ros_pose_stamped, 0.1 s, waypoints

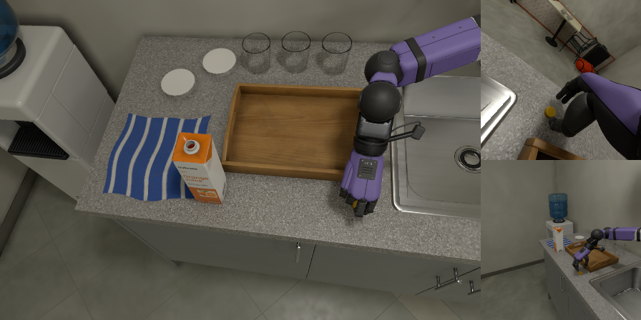R 249 271 957, 0 0 -100, 10 99 0, 38, tips 15 21 122, 24 74 123, 6 74 123, -8 31 78, -19 32 70. Base. Camera 396 590 1727, 16 -45 -88, -99 -13 -11
pose: {position: {x: 0.2486, y: 0.2712, z: 0.9566}, orientation: {x: 0.051, y: 0.999, z: 0.002, w: 0.001}}
gripper: {position: 0.0384}
thumb: {thumb_x: 0.0154, thumb_y: 0.0207, thumb_z: 0.1222}
index: {index_x: 0.0236, index_y: 0.0742, index_z: 0.1227}
middle: {middle_x: 0.0061, middle_y: 0.0739, middle_z: 0.1229}
ring: {ring_x: -0.0084, ring_y: 0.0312, ring_z: 0.0780}
little: {little_x: -0.0185, little_y: 0.0320, little_z: 0.0704}
base: {forward: 0.0000, left: 0.0000, turn_left: 0.000}

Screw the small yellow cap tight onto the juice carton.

pose: {position: {x: 0.2477, y: 0.2707, z: 0.9356}, orientation: {x: 0.056, y: 0.998, z: 0.001, w: 0.000}}
thumb: {thumb_x: 0.0153, thumb_y: 0.0196, thumb_z: 0.1221}
index: {index_x: 0.0238, index_y: 0.0735, index_z: 0.1230}
middle: {middle_x: 0.0070, middle_y: 0.0742, middle_z: 0.1229}
ring: {ring_x: -0.0085, ring_y: 0.0315, ring_z: 0.0773}
little: {little_x: -0.0173, little_y: 0.0325, little_z: 0.0704}
base: {forward: -0.0005, left: 0.0001, turn_left: 0.000}
